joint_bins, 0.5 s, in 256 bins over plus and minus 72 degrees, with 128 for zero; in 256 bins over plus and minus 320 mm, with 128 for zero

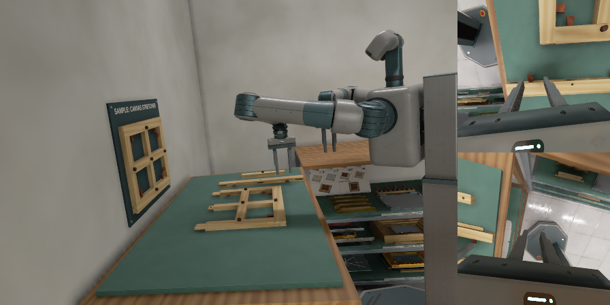R joints 98 39 -87 137 100 -91 147, 410 -149 974, 1 0 -100, -76 -65 -1, 33. L joints 104 27 -108 112 -82 75 32, 537 90 913, 0 0 -100, 76 65 0, 52. Torso joints 653. Base. Camera -345 1412 1314, 67 -72 -17, -74 -66 -12

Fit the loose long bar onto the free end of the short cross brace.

128 128 128 128 128 128 128 66 130 126 122 110 134 125 211 104 128 128 128 128
